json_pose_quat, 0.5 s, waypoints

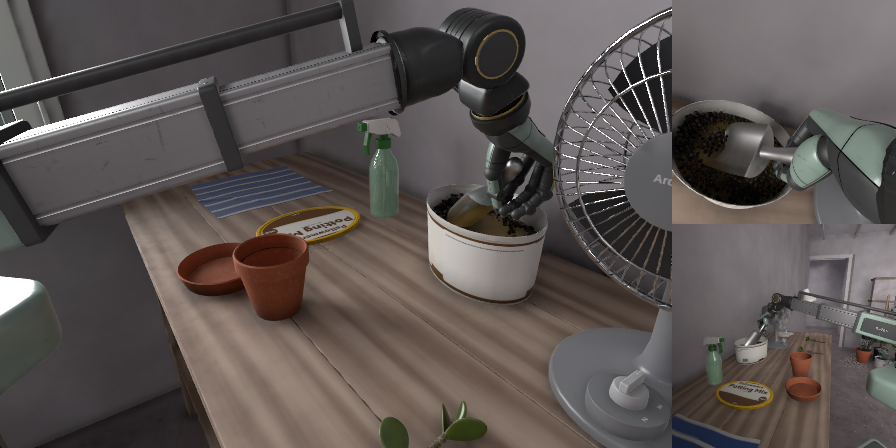R 715 419 154, -19 11 -98, 87 49 -11, 0, tips 15 43 122, 21 49 125, 3 44 124, -12 52 120. Camera 644 -182 390, -25 88 -41, 97 24 -6
{"arm": {"position": [0.715, 0.419, 0.154], "rotation": [0.110, -0.506, -0.856, 0.002], "gripper": 0.000, "thumb": [0.015, 0.043, 0.122], "index": [0.021, 0.049, 0.125], "middle": [0.003, 0.044, 0.124], "ring": [-0.012, 0.052, 0.120]}}

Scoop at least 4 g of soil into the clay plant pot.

{"arm": {"position": [0.713, 0.424, 0.141], "rotation": [-0.001, -0.523, -0.851, 0.044], "thumb": [0.018, 0.060, 0.114], "index": [0.019, 0.033, 0.117], "middle": [0.005, 0.039, 0.121]}}
